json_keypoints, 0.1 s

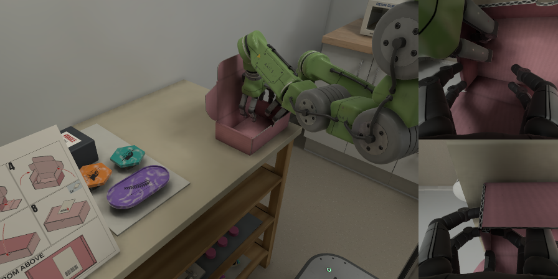R 486 -119 20, 44 -3 -90, -1 100 -4, 7, tips 18 -13 129, 18 10 125, -18 9 131, -18 -12 129. L 525 -64 63, 6 -33 -94, 0 94 -33, 83, tips 18 47 147, 18 -52 146, -18 -49 147, -18 47 147. Base. Camera -2 785 603, 54 -62 -57, -75 -67 1
{"right": {"points": [432.9, -115.7, 127.2, 486.3, -132.5, 20.2, 486.1, -105.6, 19.3], "thumb": [18.3, -12.5, 129.3], "index": [18.4, 10.4, 125.0], "middle": [-18.4, 9.3, 130.9], "ring": [-18.4, -11.6, 129.2]}, "left": {"points": [517.6, -24.8, 176.1, 524.9, -15.5, 46.0, 524.8, -112.7, 79.8], "thumb": [18.3, 47.3, 146.9], "index": [18.4, -51.7, 146.3], "middle": [-18.4, -48.6, 146.8], "ring": [-18.4, 47.1, 146.6]}, "base": [0.0, 0.0, 0.000]}

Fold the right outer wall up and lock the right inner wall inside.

{"right": {"points": [433.6, -116.1, 124.8, 486.5, -132.5, 17.5, 486.2, -106.7, 16.6], "thumb": [18.3, -12.0, 129.4], "index": [18.4, 8.9, 123.9], "middle": [-18.4, 1.8, 126.8], "ring": [-18.4, -7.1, 127.1]}, "left": {"points": [517.0, -24.5, 159.7, 522.9, -13.3, 32.5, 523.9, -98.5, 55.6], "thumb": [18.3, 47.5, 147.0], "index": [18.4, -15.2, 142.8], "middle": [-18.4, -26.6, 144.8], "ring": [-18.4, 47.0, 146.7]}, "base": [0.0, 0.1, 0.000]}
